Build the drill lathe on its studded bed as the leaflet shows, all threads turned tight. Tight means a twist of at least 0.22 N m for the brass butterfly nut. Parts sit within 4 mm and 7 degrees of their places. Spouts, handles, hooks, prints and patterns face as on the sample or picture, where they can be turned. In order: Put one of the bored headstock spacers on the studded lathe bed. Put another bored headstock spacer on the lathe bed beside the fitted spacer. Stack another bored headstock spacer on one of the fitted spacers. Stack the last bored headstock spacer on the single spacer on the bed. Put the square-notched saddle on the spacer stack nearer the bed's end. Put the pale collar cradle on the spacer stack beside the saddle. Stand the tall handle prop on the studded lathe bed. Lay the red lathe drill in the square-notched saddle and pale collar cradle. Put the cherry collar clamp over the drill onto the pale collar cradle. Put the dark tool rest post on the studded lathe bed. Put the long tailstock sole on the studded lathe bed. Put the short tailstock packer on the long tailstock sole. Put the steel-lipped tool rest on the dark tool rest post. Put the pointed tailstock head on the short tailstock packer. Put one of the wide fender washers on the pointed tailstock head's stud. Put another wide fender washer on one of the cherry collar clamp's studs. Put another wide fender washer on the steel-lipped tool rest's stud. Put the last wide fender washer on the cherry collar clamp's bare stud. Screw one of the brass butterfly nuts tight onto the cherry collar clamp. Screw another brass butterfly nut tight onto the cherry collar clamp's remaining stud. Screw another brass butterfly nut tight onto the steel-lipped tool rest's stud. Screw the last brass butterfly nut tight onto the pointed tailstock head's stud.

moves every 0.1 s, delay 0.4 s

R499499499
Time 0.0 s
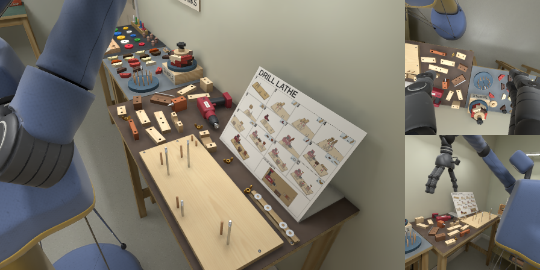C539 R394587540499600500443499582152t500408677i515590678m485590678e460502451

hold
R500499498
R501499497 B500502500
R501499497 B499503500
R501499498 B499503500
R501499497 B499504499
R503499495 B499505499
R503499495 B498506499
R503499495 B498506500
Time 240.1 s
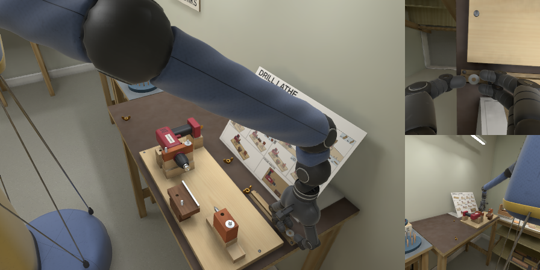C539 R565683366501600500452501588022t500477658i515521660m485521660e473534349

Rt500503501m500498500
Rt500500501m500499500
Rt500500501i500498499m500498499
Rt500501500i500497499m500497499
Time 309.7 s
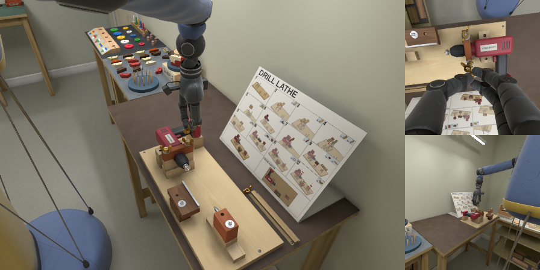C539 R492636432499600502462497592000t500492675i515508678m485505677e467507335

R494499472500480501500e482502476
R494499472500480501500e483501479
R494498473500480501500e483503480
R494498472500480501500e481504477
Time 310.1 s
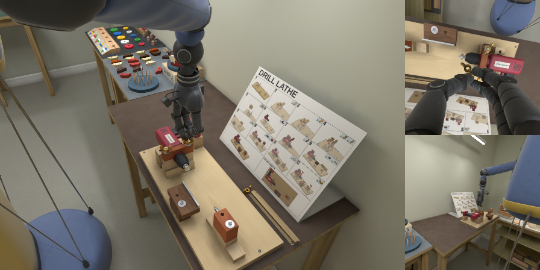C539 R490636420497600502437497577000t500492675i515508678m485505677e460508325

R494498472500480501500
R494499472500480501500
R494500473500480501500
R494500473501480501500
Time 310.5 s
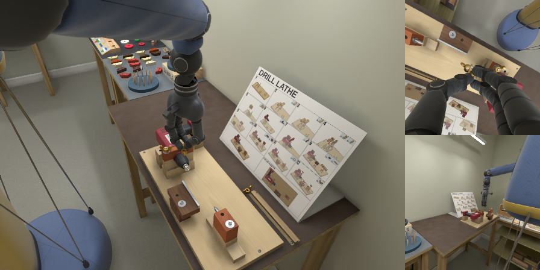C539 R488636407495600501415495553000t500492675i515508678m485505677e452509316

R494504474501481501500
R495515477500484501500
R496525481500487500500
R497531488500491500500
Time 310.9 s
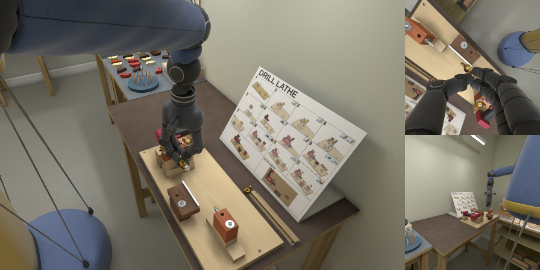C539 R486636396494600501405494529000t500492675i515508678m485505677e444512307

R497532493500494500500
R497527498
R498520499
R499512500501500499500
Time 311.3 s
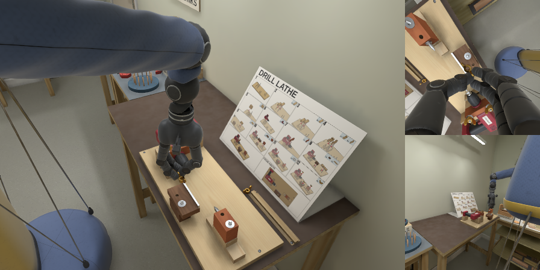C539 R485648388493600500401493509000t500492675i515508678m485505677e441514305

R498506500
hold
hold
hold
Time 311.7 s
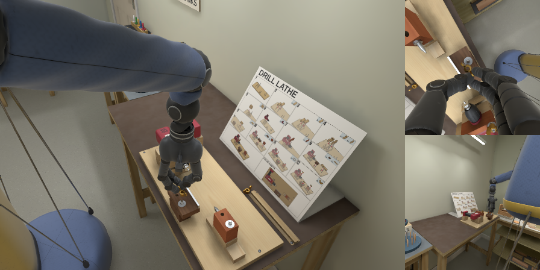C539 R485656387492600500401492507000t500492675i515508678m485505677e444516307

hold
hold
R499499499499500500500e501504502
R498500497498500501500
R498502496497500502500
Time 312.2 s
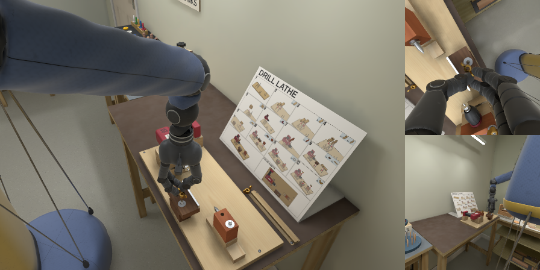C539 R485656387493600500401493507000t500492675i515508678m485505677e443516307

R499502496497500502500
R499503497
R498504499
R498505500
R498505500
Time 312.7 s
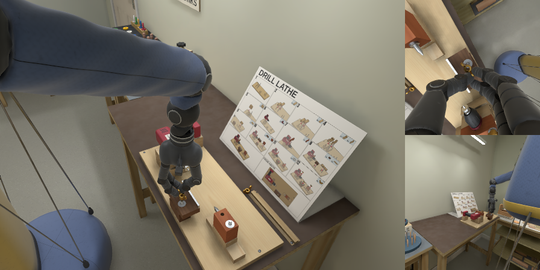C539 R485657386491600497401491508000t500492675i515508678m485505677e445517309

R498504500
R499502501
R499500501
hold
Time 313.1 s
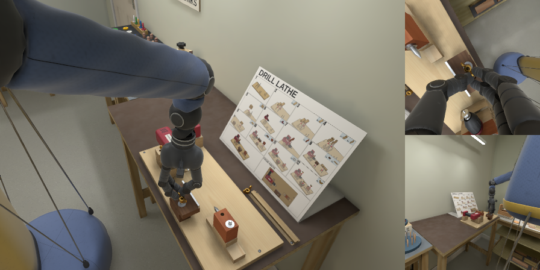C539 R485660385490599496401491508000t500492675i515508678m485505677e446517309

hold
Rt500502499i500497499m500499499
Rt500499500i500500501m500499500
R498498501501499499500t500498500i500502500m500502500
R498497501t500499500i500501500m500501500
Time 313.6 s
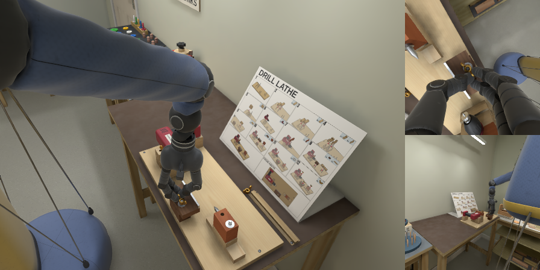C539 R485661385490599496401491508000t500492675i515508678m485506677e447517310

R500496500502499499500t500499500i500501499m500502500
R501495499502498499500m500501500
R503495496502497499500t500491500i500509499m500510500
R504495494502497499500t500495501i500505500m500506501
R503496489501497499500t500487501i500514500m500514501
R500497484501496499500t500488501i500512500m500514501
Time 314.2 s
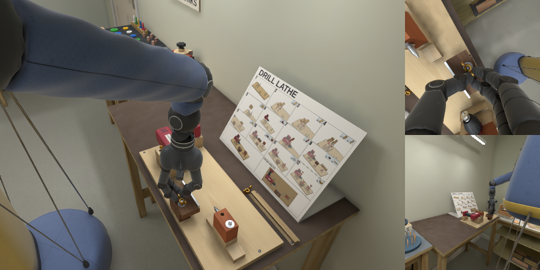C539 R485660385491600498401492506000t500490675i515511678m485507677e445517308

R493498481500496499500i500509500
R486499480500497500500t500494500m500508500
R476499487500497500500m500503500
R469499497500496500500
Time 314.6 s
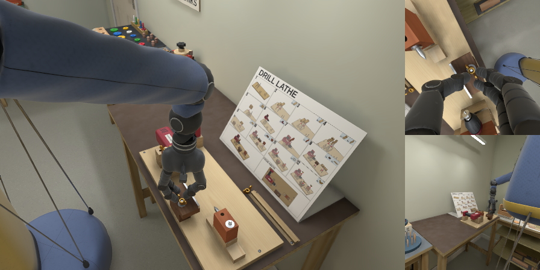C539 R487659382493600500400493501015t500481676i515520678m485517677e440517304

R472499512500496500500
R483499524500496500500
R501499531500496501500t500503499
R517499525500496501500
